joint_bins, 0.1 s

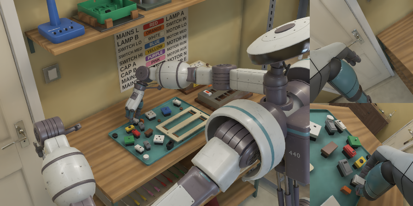R joints 82 10 -76 35 108 -70 -92, 861 1 41, 12 3 -99, -23 97 0, 7, tips 21 38 153, 24 76 155, 9 54 85. L joints 20 61 16 109 61 -85 9, 589 575 289, 0 0 -100, -100 0 0, 119, tips 21 14 152, 30 -130 154, 6 -130 154. Torso joints 547. Base. Camera -496 923 1249, 65 -51 -56, -65 -76 -5

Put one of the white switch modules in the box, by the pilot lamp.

128 128 128 129 128 128 128 0 128 128 128 128 128 128 128 128 126 128 128 128 128 128 128 128 255 128 128 128 128 128 128 128 128 128 128 128 128 128
